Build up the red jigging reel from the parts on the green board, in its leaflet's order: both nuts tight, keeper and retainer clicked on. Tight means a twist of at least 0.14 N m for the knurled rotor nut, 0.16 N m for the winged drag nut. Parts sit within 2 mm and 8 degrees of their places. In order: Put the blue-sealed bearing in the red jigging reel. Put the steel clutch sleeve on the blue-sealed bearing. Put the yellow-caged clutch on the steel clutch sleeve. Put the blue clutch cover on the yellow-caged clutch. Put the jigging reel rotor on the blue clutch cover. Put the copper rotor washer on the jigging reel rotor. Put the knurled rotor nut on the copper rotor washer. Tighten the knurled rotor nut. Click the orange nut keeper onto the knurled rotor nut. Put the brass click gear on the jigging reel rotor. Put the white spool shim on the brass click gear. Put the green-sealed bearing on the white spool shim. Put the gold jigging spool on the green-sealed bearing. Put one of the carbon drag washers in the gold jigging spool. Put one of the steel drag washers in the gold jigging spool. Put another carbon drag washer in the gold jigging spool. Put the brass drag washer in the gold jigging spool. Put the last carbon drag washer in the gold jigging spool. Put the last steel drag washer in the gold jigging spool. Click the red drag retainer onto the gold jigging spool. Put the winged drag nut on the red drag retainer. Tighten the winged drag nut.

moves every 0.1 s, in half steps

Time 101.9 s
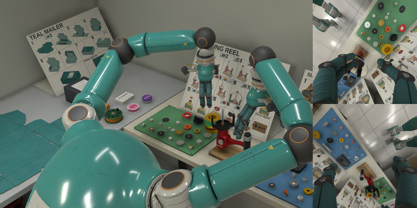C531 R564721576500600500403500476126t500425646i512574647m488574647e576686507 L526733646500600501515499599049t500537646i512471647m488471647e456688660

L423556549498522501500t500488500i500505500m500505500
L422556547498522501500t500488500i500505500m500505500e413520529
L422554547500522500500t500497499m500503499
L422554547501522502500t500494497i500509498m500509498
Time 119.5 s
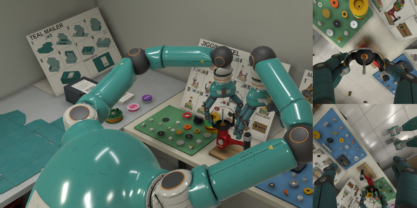C531 R564721576500600500403500476126t500425646i512574647m488574647e576685507 L541746637500600500600500503077t500549645i512456646m488455646e470697656

Lt500499500i500500501m500500501
Lt500501500i500498500m500498500
Lt500503500i500498500m500498500
Lt500504500i500497500m500497500
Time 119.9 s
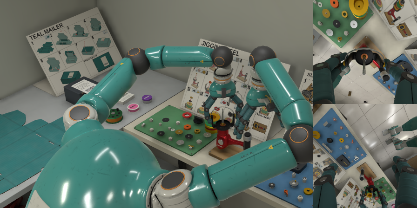C531 R564721576500600500403500476126t500425646i512574647m488574647e576685507 L541746637500600500600500503082t500551645i512453647m488452647e470697656

Lt500507500i500491500m500492500
Lt500505500i500491500m500492500
hold
hold
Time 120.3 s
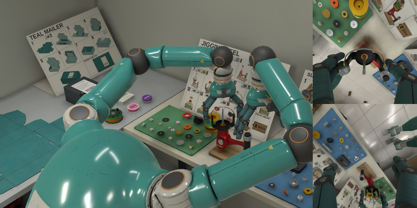C531 R564721576500600500403500476126t500425646i512574647m488574647e576686507 L541746637500600500600500503095t500557646i512445647m488445647e470697656

hold
hold
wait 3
L500482500t500490500i500508500m500508500
L500460500t500486500i500511500m500511500
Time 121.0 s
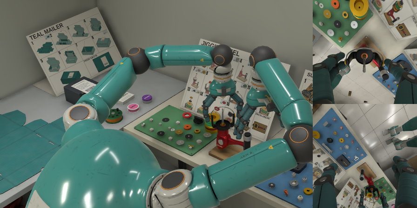C531 R564721577500600500403500476126t500425646i512574647m488574647e576686507 L541743637500600500600500503087t500552646i512448647m488448647e470696655

L500440500500498500500t500489500i500511500m500511500
L497434503500494500500t500501500i500499500m500511500
L488456518500482500500t500510500i500496500m500512500
L477490535500472500500t500509500m500512500
